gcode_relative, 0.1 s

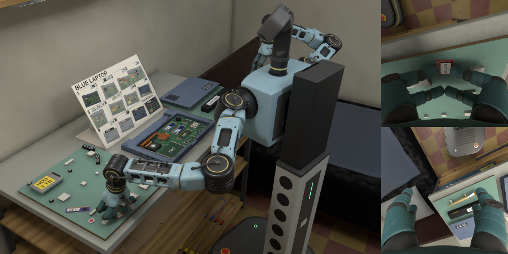R 300 -291 1043, 0 0 -100, 20 98 0, 112, tips 19 -66 131, 19 66 131, -19 66 131, -19 -66 131. L 207 643 830, 21 1 -98, -2 100 1, 16, tips 19 16 109, 19 -16 109, -19 -8 105, -19 8 105. Base. Camera -622 1084 1740, 61 -59 -53, -69 -72 0

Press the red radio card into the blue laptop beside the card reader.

T2 G91 G1 X0.3 Y-0.8 Z5.6 A0.0 B0.1 C0.2 S1.0
